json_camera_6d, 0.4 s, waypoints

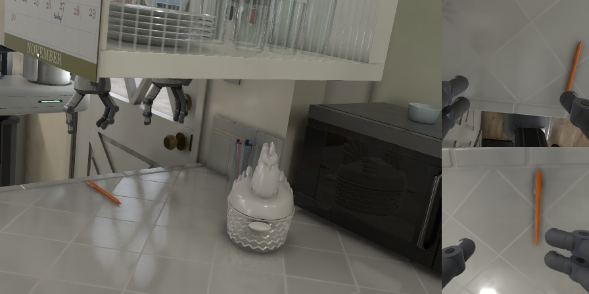R -332 -52 1345, -14 96 26, 72 -8 69, 65, tips 0 -48 146, 12 34 136, -12 34 136. L -154 -79 1439, -13 96 26, -71 9 -70, 89, tips 0 53 147, 12 -53 148, -12 -53 148. Camera 1436, 13 -96 -26
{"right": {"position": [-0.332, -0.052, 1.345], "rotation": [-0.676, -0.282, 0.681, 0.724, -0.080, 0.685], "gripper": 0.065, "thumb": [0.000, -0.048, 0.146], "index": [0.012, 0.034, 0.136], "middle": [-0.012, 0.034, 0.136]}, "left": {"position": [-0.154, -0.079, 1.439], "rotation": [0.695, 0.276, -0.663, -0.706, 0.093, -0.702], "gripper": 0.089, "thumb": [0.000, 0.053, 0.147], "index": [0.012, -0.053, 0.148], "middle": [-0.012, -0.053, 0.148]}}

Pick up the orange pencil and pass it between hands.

{"right": {"position": [-0.308, 0.044, 1.378], "rotation": [-0.661, -0.273, 0.699, 0.740, -0.084, 0.667], "gripper": 0.042, "thumb": [0.000, -0.030, 0.129], "index": [0.012, 0.027, 0.130], "middle": [-0.012, 0.027, 0.130]}, "left": {"position": [-0.154, -0.079, 1.439], "rotation": [0.695, 0.277, -0.663, -0.706, 0.093, -0.702], "gripper": 0.098, "thumb": [0.000, 0.058, 0.146], "index": [0.012, -0.057, 0.147], "middle": [-0.012, -0.057, 0.147]}}
